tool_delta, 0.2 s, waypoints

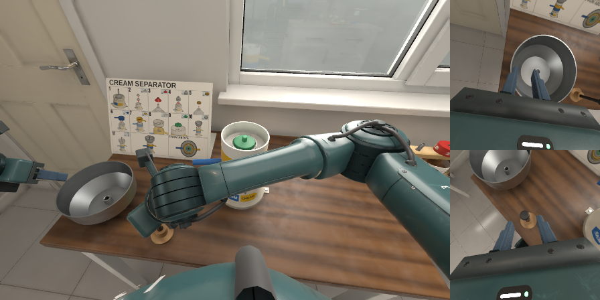R -155 370 211, -46 82 35, 61 0 79, 46. L -447 374 309, 16 84 52, 98 -8 -17, 27. Base. Camera 532, 0 67 74, 100 0 0

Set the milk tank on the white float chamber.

R500500500 L484471512501501496500
